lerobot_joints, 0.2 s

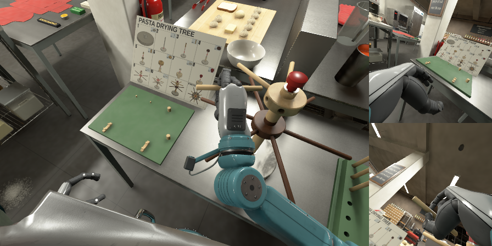R joints 25 16 -66 125 112 59 -105, 436 24 350, 90 28 -32, 33 1 94, 1, tips 18 35 106, 19 56 107, 6 46 63. L joints -43 69 -42 113 89 60 30, 202 324 61, 60 -62 -50, -71 -70 1, 54, tips 15 -12 124, 21 -81 125, 4 -81 125. Torso joints 388. Base. Camera 113 20 634, 56 16 -81, 27 -96 0
{"right_j1.pos": 24.6, "right_j2.pos": 16.1, "right_j3.pos": -66.0, "right_j4.pos": 125.1, "right_j5.pos": 112.1, "right_j6.pos": 59.0, "right_j7.pos": -104.9, "right_grip.pos": 1, "right_thumb_x.pos": 17.7, "right_thumb_y.pos": 34.7, "right_thumb_z.pos": 105.8, "right_index_x.pos": 19.0, "right_index_y.pos": 56.0, "right_index_z.pos": 107.5, "right_middle_x.pos": 6.3, "right_middle_y.pos": 45.5, "right_middle_z.pos": 62.5, "left_j1.pos": -42.8, "left_j2.pos": 69.4, "left_j3.pos": -41.8, "left_j4.pos": 112.9, "left_j5.pos": 89.3, "left_j6.pos": 59.9, "left_j7.pos": 30.2, "left_grip.pos": 56, "left_thumb_x.pos": 15.4, "left_thumb_y.pos": -12.2, "left_thumb_z.pos": 124.1, "left_index_x.pos": 21.1, "left_index_y.pos": -81.0, "left_index_z.pos": 125.3, "left_middle_x.pos": 4.2, "left_middle_y.pos": -81.1, "left_middle_z.pos": 124.9, "t1.pos": 387.7, "forward.pos": 0.0, "left.pos": 0.0, "turn_left.pos": 0.0}

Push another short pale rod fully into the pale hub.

{"right_j1.pos": 23.1, "right_j2.pos": 19.1, "right_j3.pos": -67.6, "right_j4.pos": 122.6, "right_j5.pos": 108.0, "right_j6.pos": 56.5, "right_j7.pos": -100.7, "right_grip.pos": 0, "right_thumb_x.pos": 18.1, "right_thumb_y.pos": 41.2, "right_thumb_z.pos": 103.3, "right_index_x.pos": 20.1, "right_index_y.pos": 49.3, "right_index_z.pos": 104.0, "right_middle_x.pos": 6.3, "right_middle_y.pos": 45.6, "right_middle_z.pos": 62.6, "left_j1.pos": -42.8, "left_j2.pos": 69.4, "left_j3.pos": -41.8, "left_j4.pos": 112.9, "left_j5.pos": 89.3, "left_j6.pos": 59.9, "left_j7.pos": 30.2, "left_grip.pos": 56, "left_thumb_x.pos": 15.8, "left_thumb_y.pos": -12.5, "left_thumb_z.pos": 124.1, "left_index_x.pos": 21.0, "left_index_y.pos": -81.0, "left_index_z.pos": 125.3, "left_middle_x.pos": 4.4, "left_middle_y.pos": -81.5, "left_middle_z.pos": 124.9, "t1.pos": 387.7, "forward.pos": 0.0, "left.pos": 0.0, "turn_left.pos": 0.0}
